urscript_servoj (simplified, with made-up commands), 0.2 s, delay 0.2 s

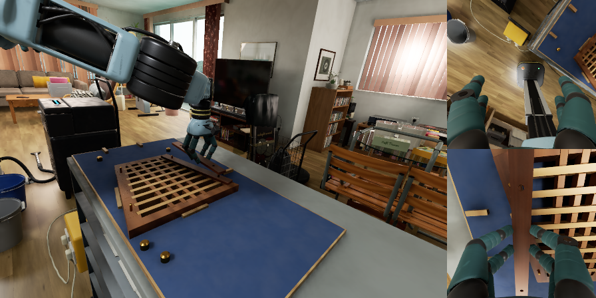R joints 37 66 -45 85 -110 82 49, 469 -444 84, 1 -1 -100, -80 60 -2, 22, tips 19 -19 130, 19 19 130, -19 19 131, -19 -19 130. L joints 119 47 -93 115 -64 98 -20, 384 143 378, 0 0 -100, 0 -100 0, 112, tips 19 66 131, 19 -66 131, -19 -66 131, -19 66 131. Torso joints 817. Base. Camera -172 -666 372, 91 21 -35, 25 -97 8
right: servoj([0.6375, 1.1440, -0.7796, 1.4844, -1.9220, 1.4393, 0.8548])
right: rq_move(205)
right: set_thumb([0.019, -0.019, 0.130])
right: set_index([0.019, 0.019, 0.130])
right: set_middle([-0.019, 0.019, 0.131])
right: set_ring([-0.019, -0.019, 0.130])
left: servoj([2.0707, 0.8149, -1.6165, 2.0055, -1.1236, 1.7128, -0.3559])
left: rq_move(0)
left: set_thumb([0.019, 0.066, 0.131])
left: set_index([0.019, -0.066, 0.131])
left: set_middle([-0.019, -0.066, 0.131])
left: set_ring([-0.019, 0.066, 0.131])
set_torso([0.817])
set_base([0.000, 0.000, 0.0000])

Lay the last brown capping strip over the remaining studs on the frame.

right: servoj([0.3884, 1.4557, -0.7826, 1.9921, -1.8396, 1.2636, 1.2347])
right: rq_move(240)
right: set_thumb([0.019, -0.003, 0.124])
right: set_index([0.020, -0.008, 0.117])
right: set_middle([-0.018, -0.009, 0.117])
right: set_ring([-0.018, 0.008, 0.117])
left: servoj([2.0705, 0.8143, -1.6170, 2.0045, -1.1252, 1.7126, -0.3567])
set_base([0.000, 0.000, 0.0003])
